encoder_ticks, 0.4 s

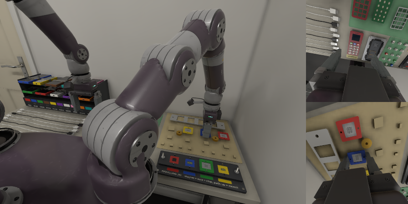R joints 29 54 -3 93 0 36 65, 467 -412 20, 1 0 -100, -100 7 -1, 51. L joints -20 8 11 127 0 34 20, 332 92 144, 0 0 -100, 0 -100 0, 94. Torso joints 655. Base. Camera -128 -286 438, 88 19 -44, 22 -98 1
2374,2664,2011,3107,2048,2452,2793,51,1826,2138,2176,3489,2048,2437,2270,94,655,0,0,2048

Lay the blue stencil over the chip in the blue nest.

2375,2661,2010,3107,2048,2460,2793,47,1826,2138,2176,3490,2048,2437,2270,94,655,0,0,2048
